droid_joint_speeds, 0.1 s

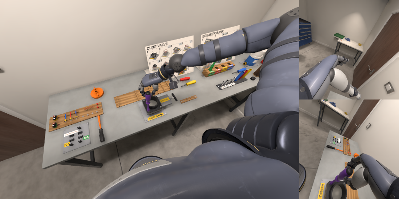R joints 109 56 -135 118 106 -19 -22, 440 -152 1125, -2 10 -99, 42 90 9, 20, tips 14 29 124, 23 66 125, 6 63 125, -11 43 56, -22 42 51. L joints -1 139 22 138 -97 103 14, 396 403 1464, 74 40 -54, 48 -88 0, 96, tips 15 12 123, 21 -106 124, 4 -106 125, -13 -107 122, -28 -104 102. Torso joints 917. Base. Head -22 57. Camera 112 -27 1615, 50 -21 -84, -38 -92 0

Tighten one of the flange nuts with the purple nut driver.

[0.28, -0.14, -0.43, 0.20, -1.66, 0.30, 2.05, 0.94, 0.000, 0.000, 0.000, 0.000, 0.000, 0.000, 0.000, 0.000, 0.000, 0.000, 0.000, 0.000, 0.000, 0.000, 0.000, -0.02, 0.02, 0.02, 0.02, 0.02, 0.00, 0.04, 0.00, 0.000, 0.000, 0.000, 0.000, 0.000, 0.000, 0.000, 0.000, 0.000, 0.000, 0.000, 0.000, 0.000, 0.000, 0.000, 0.008, 0.000, 0.000, 0.00, 0.00, 0.00]
